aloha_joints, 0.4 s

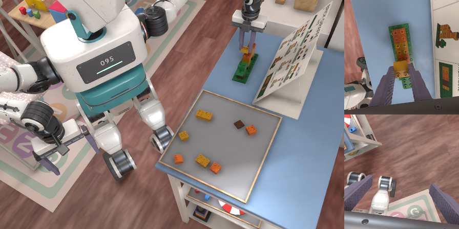R joints -25 135 41 117 129 -79 48, 369 -241 990, 0 0 -100, 0 -100 0, 128. L joints 94 119 -82 113 -86 101 -64, 209 569 890, 1 -1 -100, 85 53 0, 30. Torso joints 270. Camera 932 -99 1829, -53 20 -82, 50 86 -11
[1.634, 2.076, -1.426, 1.972, -1.507, 1.763, -1.115, 0.24, -0.440, 2.350, 0.721, 2.035, 2.248, -1.378, 0.845, 1.00, 0.270]

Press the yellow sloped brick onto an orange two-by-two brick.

[1.538, 2.132, -1.413, 1.804, -1.528, 1.692, -1.315, 0.00, -0.443, 2.349, 0.721, 2.038, 2.245, -1.375, 0.847, 1.00, 0.272]
